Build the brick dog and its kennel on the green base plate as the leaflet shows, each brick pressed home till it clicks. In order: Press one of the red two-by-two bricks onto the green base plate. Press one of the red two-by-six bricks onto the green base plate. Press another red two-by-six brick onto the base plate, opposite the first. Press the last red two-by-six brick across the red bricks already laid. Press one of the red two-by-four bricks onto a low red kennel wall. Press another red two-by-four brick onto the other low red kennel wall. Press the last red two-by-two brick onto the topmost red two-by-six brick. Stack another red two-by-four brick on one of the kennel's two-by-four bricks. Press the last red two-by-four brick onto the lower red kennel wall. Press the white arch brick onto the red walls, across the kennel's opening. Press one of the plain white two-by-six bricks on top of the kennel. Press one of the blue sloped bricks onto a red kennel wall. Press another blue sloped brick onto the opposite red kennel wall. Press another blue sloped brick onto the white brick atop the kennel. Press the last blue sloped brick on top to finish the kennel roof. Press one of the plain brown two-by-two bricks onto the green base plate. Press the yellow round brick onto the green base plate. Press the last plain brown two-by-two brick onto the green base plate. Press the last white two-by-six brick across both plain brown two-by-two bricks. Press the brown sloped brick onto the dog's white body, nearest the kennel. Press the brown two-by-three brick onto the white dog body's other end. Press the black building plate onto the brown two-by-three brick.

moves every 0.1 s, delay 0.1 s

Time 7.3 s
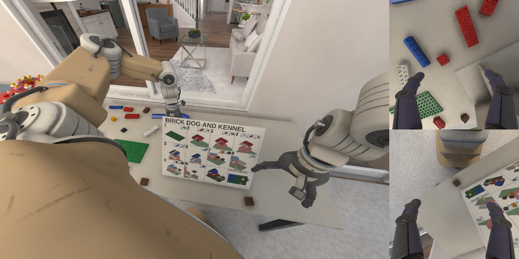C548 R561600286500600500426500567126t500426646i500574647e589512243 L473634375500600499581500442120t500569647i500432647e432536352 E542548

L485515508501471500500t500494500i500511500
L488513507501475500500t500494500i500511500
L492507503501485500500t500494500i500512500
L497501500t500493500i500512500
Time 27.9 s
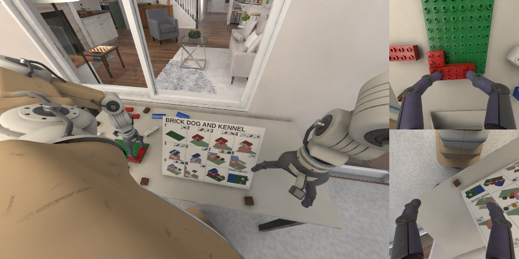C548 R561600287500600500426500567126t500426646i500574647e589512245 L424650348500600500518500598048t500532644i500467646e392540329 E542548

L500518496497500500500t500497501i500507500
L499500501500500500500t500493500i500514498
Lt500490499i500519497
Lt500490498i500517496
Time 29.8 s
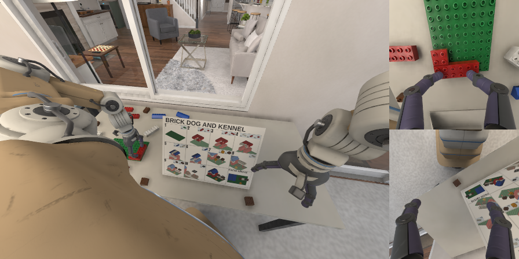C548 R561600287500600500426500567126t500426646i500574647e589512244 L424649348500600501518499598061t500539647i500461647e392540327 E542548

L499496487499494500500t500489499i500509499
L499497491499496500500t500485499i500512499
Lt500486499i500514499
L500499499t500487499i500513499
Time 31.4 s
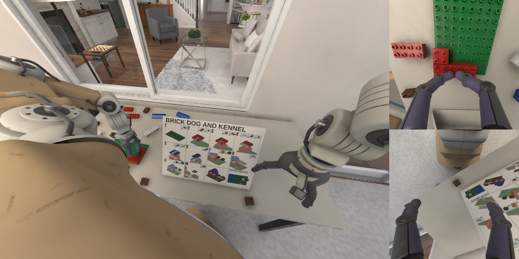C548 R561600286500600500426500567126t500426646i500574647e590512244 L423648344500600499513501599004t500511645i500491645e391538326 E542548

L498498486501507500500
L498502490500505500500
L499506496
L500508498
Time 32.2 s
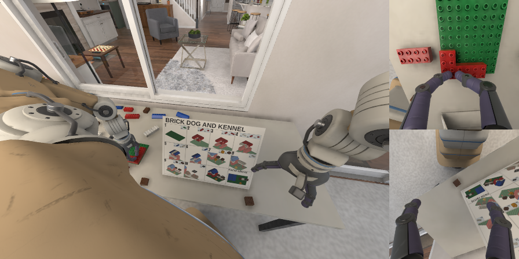C548 R561600287500600500426500567126t500426646i500574647e589512244 L422650340499600501521499598004t500509643i500489647e390538325 E542548

Lt500506505
hold
Lt500508506
Lt500511506i500499499
L499506495t500512506i500498499
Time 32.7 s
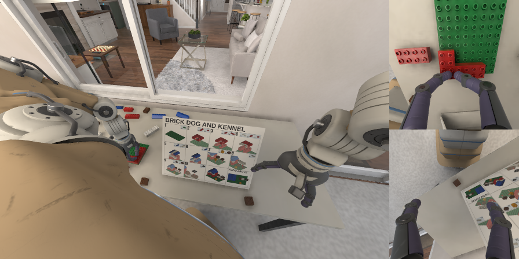C548 R561600287500600500426500567126t500426646i500574647e589512245 L422650341499600502521499598003t500508643i500488647e389538325 E542548

L499499497t500514507i500498500
L499492500t500513506
L500485502t500512504
L499482507t500501500
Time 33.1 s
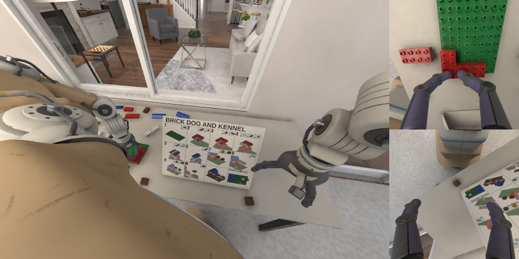C548 R561600287500600499426500567126t500426646i500574647e589512244 L422648340500600500522500598015t500518649i500486646e389537324 E542548

L496484517t500494497
L493491526t500492497
L492497530t500494497
L493502527
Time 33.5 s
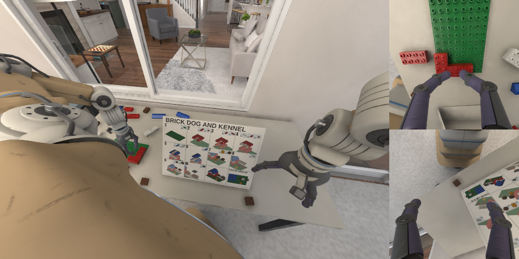C548 R561600286500600500426500567126t500426646i500574647e589512244 L420643347500600499521501598014t500517648i500486647e389536323 E542548

L495506520t500499499
L497505512
hold
hold
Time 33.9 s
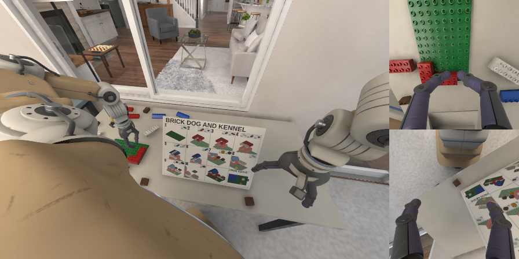C548 R561600286500600500426500567126t500426646i500574647e590512243 L418645357500600499522501598011t500514646i500486647e392538327 E542548

hold
L500499499 B500501497
B499502487
B497504475
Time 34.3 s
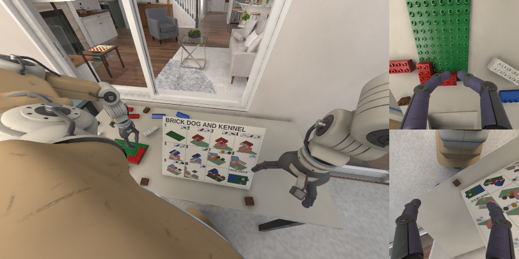C548 R561600286500600500426500567126t500426646i500574647e590512244 L418645357500600499521501598011t500514646i500486647e392538327 E542548

B496506463
B496508452
B495510443
B494512434
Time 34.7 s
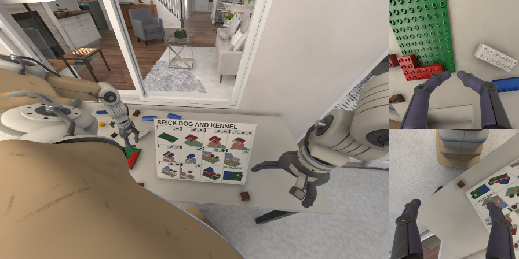C548 R561600286500600500426500567126t500426646i500574647e590512244 L418645357500600499521501598011t500514646i500486647e392538327 E542548

B493513429
B493513424
B493513424
B493513426
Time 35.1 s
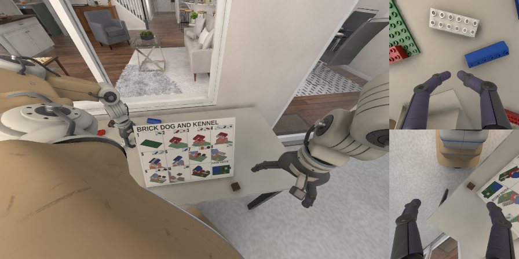C548 R561600286500600500426500567126t500426646i500574647e590512244 L418646357500600499522501598011t500514646i500486647e392538327 E542548

B494513427
B494512433
B494510441
B496509450
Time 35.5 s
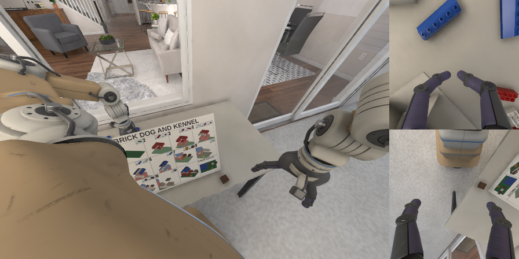C548 R561600286500600500426500567126t500426646i500574647e590512243 L418646357500600499522501598011t500514646i500486647e392538327 E542548

B497507460
B497504473
B498502486
hold
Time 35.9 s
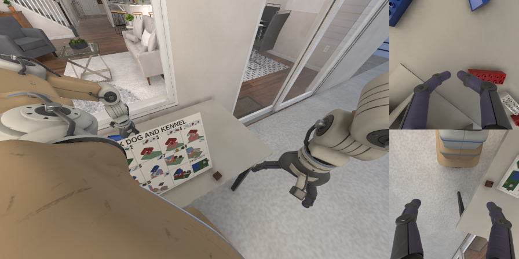C548 R561600286500600500426500567126t500426646i500574647e590512243 L418646357500600499522501598011t500514646i500486647e392538327 E542548

hold
hold
L503498504500486500500t500506500i500494500 B500500500
L507497510500473500500t500517500i500483500
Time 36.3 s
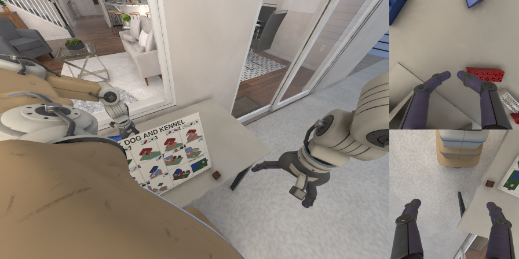C548 R561600286500600500426500567126t500426646i500574647e590512244 L418645357500600499521501598011t500514646i500486647e392538327 E542548

L508496512501468500500
L508496512501468500500
L508496511500468500500t500504500
L508497511500468500500
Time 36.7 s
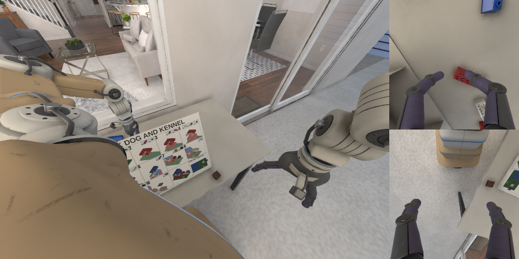C548 R561600286500600500426500567126t500426646i500574647e590512243 L421645362500600500477500597042t500530646i500471647e394540330 E542548

L508497511501468500500
L508496511501468500500
L508496512500468500500
L508496512500469500500
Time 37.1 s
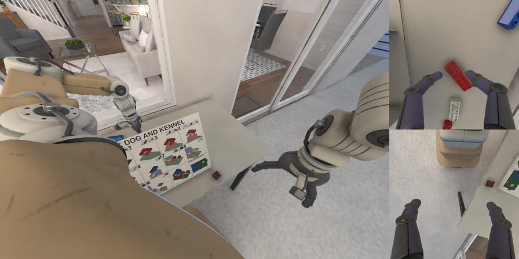C548 R561600286500600500426500567126t500426646i500574647e590512243 L424644367500600500438500579045t500531646i500469647e397542333 E542548

L509496511501468500500
L508497510501470501500
L504498506500482500500
hold
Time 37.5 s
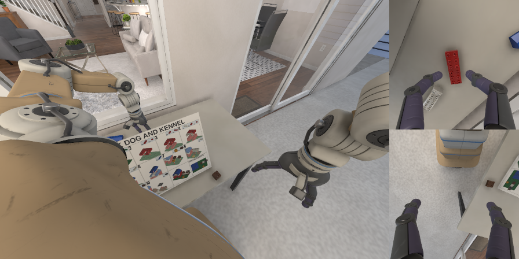C548 R561600286500600500426500567126t500426646i500574647e590512243 L428643373500600500407500535045t500531646i500469647e401544336 E542548

hold
L500498498
L501499499
L501506499
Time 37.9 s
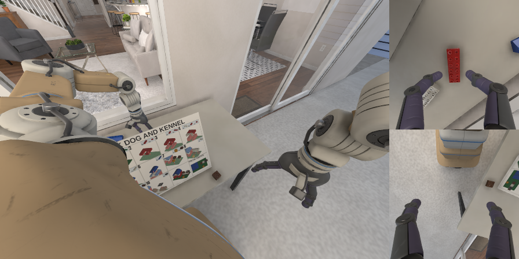C548 R561600286500600500426500567126t500426646i500574647e590512243 L428643374500600500405500531045t500531646i500469647e401545336 E542548

L500515500
L499519500
L500521500
L500517500
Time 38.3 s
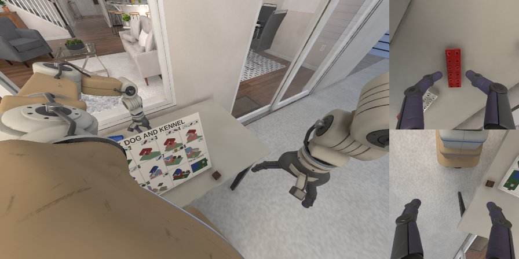C548 R561600286500600500426500567126t500426646i500574647e590512243 L428649374500600500405500531045t500531646i500469647e403547338 E542548

L500511500
L500505499
hold
hold
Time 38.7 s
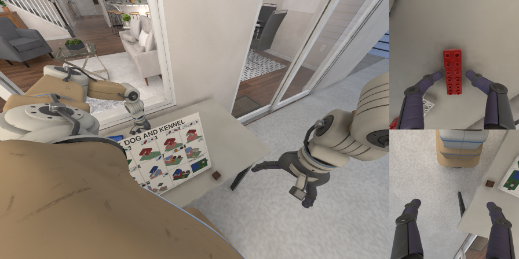C548 R561600286500600500426500567126t500426646i500574647e590512243 L428655375500600500405500531045t500531646i500469647e406550339 E542548

Lt500495500i500505500
hold
Lt500495500i500505500
Lt500495500i500505500
Lt500495500i500505500
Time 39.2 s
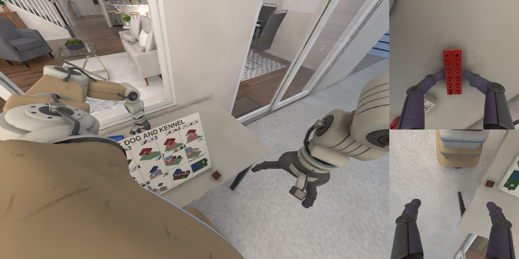C548 R561600286500600500426500567126t500426646i500574647e589512243 L428655375500600500405500531035t500526646i500474647e406550339 E542548

Lt500495500i500505500
Lt500495500i500505500
Lt500494498i500510497
Lt500483493i500526489
Lt500473486i500540478
L500497498t500471485i500543475
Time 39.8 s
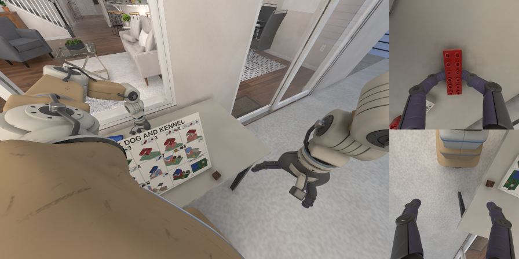C548 R561600286500600500426500567126t500426646i500574647e589512243 L428655375500600500405500531026t500521646i500478646e406550339 E542548

L500490498t500471485i500543475
L502482498
L508477493
L515477487
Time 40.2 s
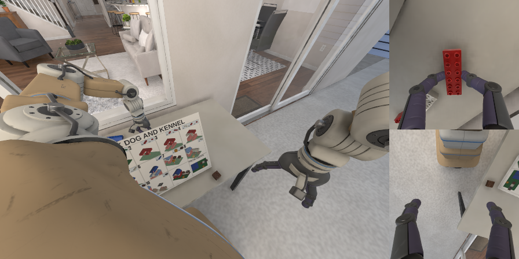C548 R561600286500600499426500567126t500426646i500574647e590512243 L429650374500600500405500531025t500519645i500478646e404548338 E542548

L522483482
L526490479
L524494482
L519496485
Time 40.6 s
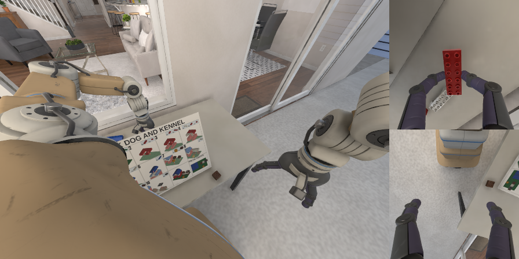C548 R561600286500600499426500567126t500426646i500574647e589512243 L439644367500600501405500531025t500519645i500478646e403546337 E542548

L510497491
L503498496
hold
hold
B498501500
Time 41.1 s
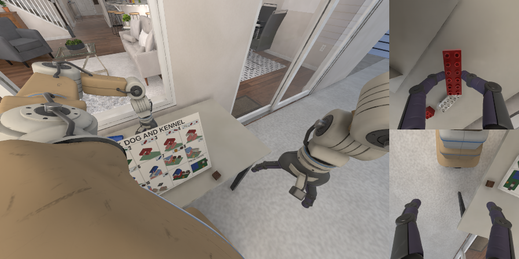C548 R561600286500600500426500567126t500426646i500574647e589512243 L442644364500600500405500531025t500519645i500478646e404547338 E542548

B491502502
B481505505
B471508507
B462510509
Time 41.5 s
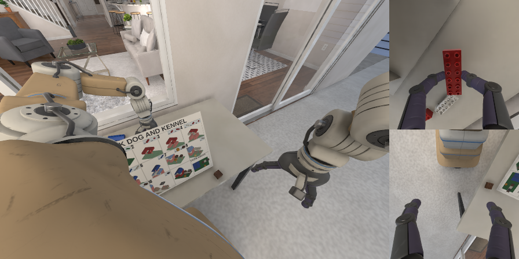C548 R560600286500600499426500567126t500426646i500574647e588512243 L442644364500600500405500531025t500519645i500478646e402546337 E542548

B453512511
B447514512
B441515513
B437516514
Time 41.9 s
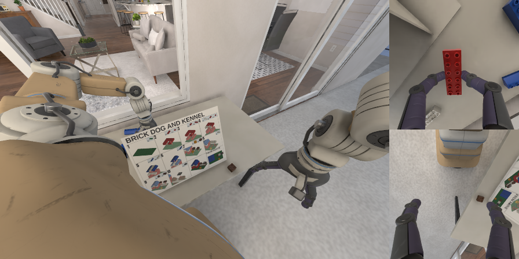C548 R561600286500600500426500567126t500426646i500574647e589512243 L442644364500600500405500531025t500519645i500478646e403546338 E542548

B436517515
B435517516
B436516515
B439516514
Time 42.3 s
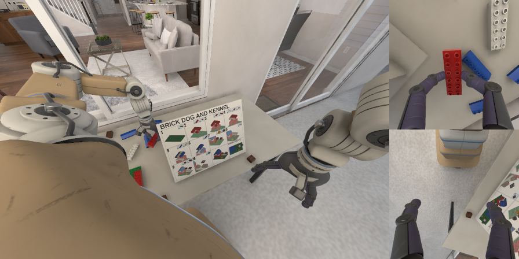C548 R561600286500600499426500567126t500426646i500574647e589512243 L442644364500600500405500531025t500519645i500478646e404546338 E542548

B445515513
B450513512
B457511510
B466509508
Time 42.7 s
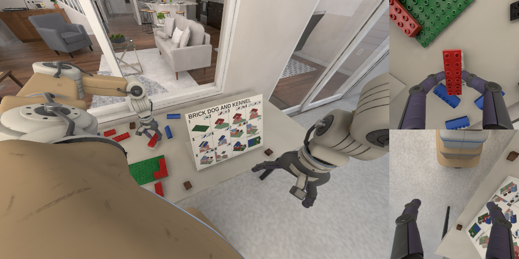C548 R562600286500600499426500567126t500426646i500574647e590512244 L443644364500600500405500531025t500519645i500478646e405547339 E542548

B475507506
B485504503
hold
hold
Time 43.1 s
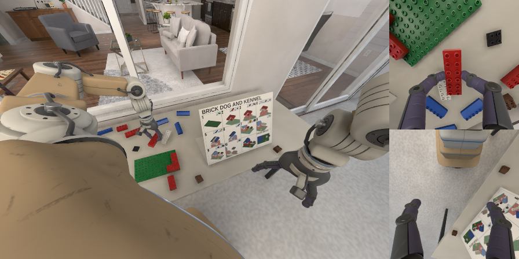C548 R562600287500600500426500567126t500426646i500574647e590512244 L443644365501600500405500531025t500519645i500478646e405547339 E542548

hold
hold
hold
hold
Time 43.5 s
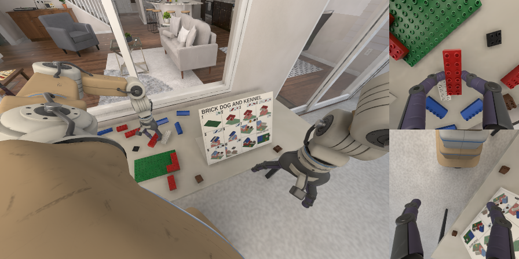C548 R561600286500600499426500567126t500426646i500574647e589512243 L442644364500600500405500531025t500519645i500478646e404547338 E542548

hold
L504498492500496500500
L508498484500492500500
L512498476500489500500
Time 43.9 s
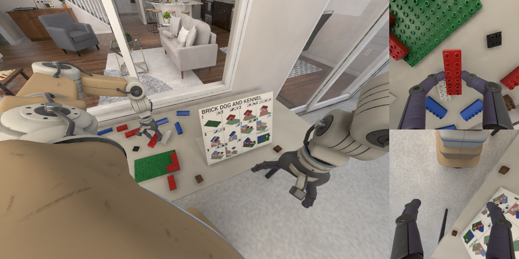C548 R561600286500600500426500567126t500426646i500574647e589512243 L443644363500600500404500529025t500519645i500478646e404547338 E542548

L515498471500485500500
L518498465500482500500
L520498462500481500500
L520499462500480500500
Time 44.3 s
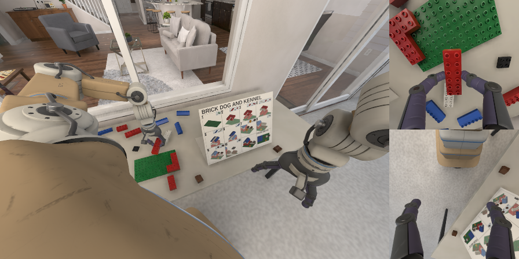C548 R561600286500600500426500567126t500426646i500574647e589512244 L448644353500600500401500511025t500519645i500478646e405548339 E542548

L518499465499481500500
L515500470499484500500
L513501475500487500500
L509503483500491500500
